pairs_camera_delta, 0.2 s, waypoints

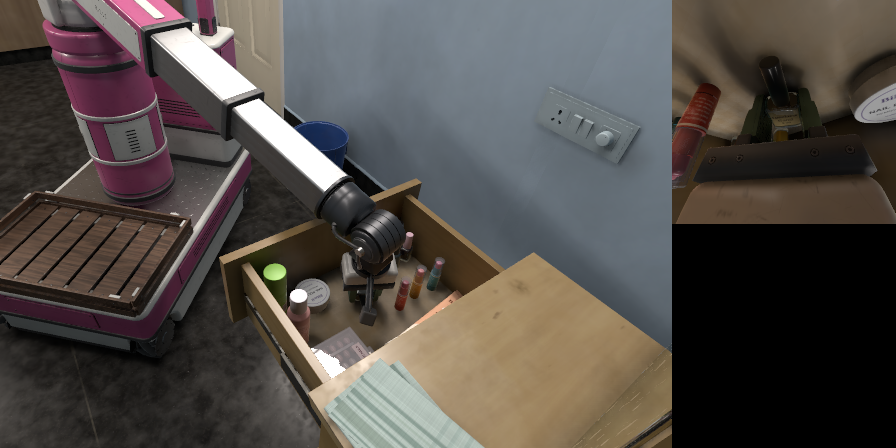R 53 132 828, -8 61 79, -99 3 -13, 35. Camera 664, 7 -74 -67

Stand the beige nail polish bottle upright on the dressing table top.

position x=+0 y=-7 z=-8 rotation rx=-0.7 ry=+0.1 rz=-0.2 grip=-35
